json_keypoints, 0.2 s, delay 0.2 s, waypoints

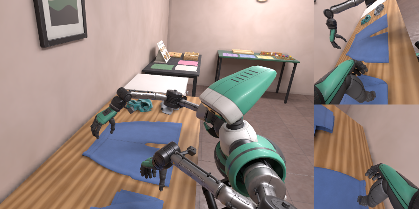R 690 -161 948, 11 -15 -98, 80 60 0, 62, tips 15 8 124, 21 86 125, 4 86 125, -12 86 122, -28 88 109. L 436 152 927, 0 1 -100, -37 93 1, 62, tips 15 -9 124, 21 -85 125, 4 -86 125, -12 -86 122, -28 -88 109. Base. Camera 475 855 1540, -4 -92 -39, -100 3 3
{"right": {"points": [676.6, -143.4, 1066.2, 656.6, -185.6, 948.2, 722.7, -136.6, 948.2], "thumb": [15.1, 8.3, 124.5], "index": [21.0, 85.6, 125.4], "middle": [4.1, 85.5, 125.3], "ring": [-12.4, 85.9, 121.7], "little": [-27.8, 88.1, 109.0]}, "left": {"points": [436.2, 151.2, 1047.2, 420.9, 190.1, 927.6, 451.4, 114.5, 926.8], "thumb": [15.1, -8.8, 124.5], "index": [21.0, -85.2, 125.3], "middle": [4.1, -85.5, 125.3], "ring": [-12.4, -85.6, 121.6], "little": [-27.8, -87.6, 109.0]}, "base": [0.0, 0.0, 0.000]}

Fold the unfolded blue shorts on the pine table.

{"right": {"points": [703.9, -154.7, 1036.0, 688.1, -198.9, 918.1, 750.7, -144.8, 918.4], "thumb": [15.2, 7.8, 124.5], "index": [20.9, 85.4, 125.0], "middle": [4.1, 84.8, 124.8], "ring": [-12.4, 85.5, 121.7], "little": [-27.4, 88.6, 109.2]}, "left": {"points": [434.2, 91.8, 1027.2, 428.9, 132.3, 907.3, 440.1, 52.4, 907.0], "thumb": [15.3, -8.7, 124.5], "index": [21.0, -84.9, 125.2], "middle": [4.1, -86.4, 125.3], "ring": [-12.4, -85.5, 121.6], "little": [-27.9, -88.4, 109.2]}, "base": [0.4, 0.1, 0.000]}
